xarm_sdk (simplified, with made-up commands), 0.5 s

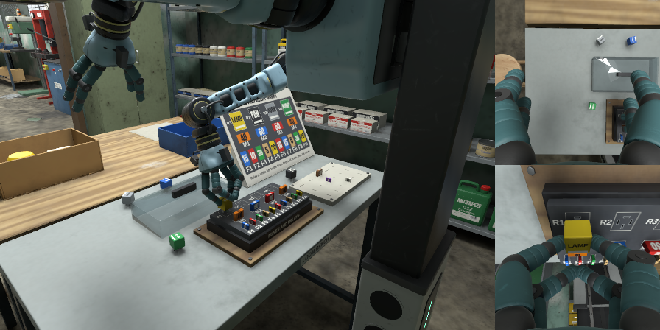R 294 96 104, -41 -3 -91, 2 -100 3, 21, tips 19 -18 129, 19 19 131, -19 4 126, -19 -5 125. L 436 295 368, 45 0 -89, 0 -100 0, 112, tips 19 66 131, 19 -66 131, -19 -66 131, -19 66 131. Base. Camera -220 600 491, 62 -69 -38, -74 -67 0
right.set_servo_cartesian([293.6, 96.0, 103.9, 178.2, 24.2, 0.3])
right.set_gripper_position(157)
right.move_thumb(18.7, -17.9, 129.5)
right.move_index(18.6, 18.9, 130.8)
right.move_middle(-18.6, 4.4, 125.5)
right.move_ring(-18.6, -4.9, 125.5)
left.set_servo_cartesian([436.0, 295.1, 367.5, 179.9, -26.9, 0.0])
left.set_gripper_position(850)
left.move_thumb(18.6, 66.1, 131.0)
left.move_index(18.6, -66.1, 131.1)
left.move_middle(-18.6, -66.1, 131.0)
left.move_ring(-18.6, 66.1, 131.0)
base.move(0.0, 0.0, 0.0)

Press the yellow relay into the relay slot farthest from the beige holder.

right.set_servo_cartesian([290.5, 94.6, 96.0, 178.2, 24.2, 0.3])
right.set_gripper_position(43)
right.move_thumb(18.7, 12.1, 113.5)
right.move_index(18.6, -28.5, 94.3)
right.move_middle(-18.6, -25.6, 101.5)
right.move_ring(-18.6, 25.1, 102.5)
left.set_servo_cartesian([436.0, 294.9, 367.5, 179.9, -26.9, 0.0])
base.move(-0.1, -0.2, 0.0)
